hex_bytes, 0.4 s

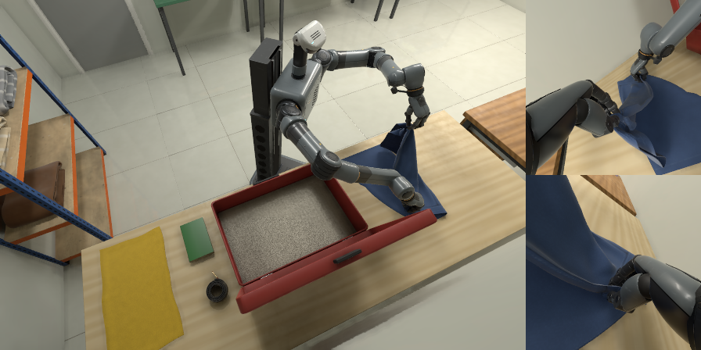R 631 1149 534, -1 100 0, 100 1 -2, 0, tips 17 43 121, 24 58 124, 6 57 124, -13 53 121. L 628 910 822, 0 100 -1, -48 1 88, 0, tips 18 -45 120, 25 -60 125, 6 -59 125, -13 -53 121. Base. Camera 1172, -3 85 53, 100 4 0

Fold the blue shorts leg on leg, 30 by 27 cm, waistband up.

7E27DE8017FB7FF814FFF7FF80D7FD7F37F27F88007F17F78037ED80181E7F1802800800800FFF800800800800800800800800800800800800801800807
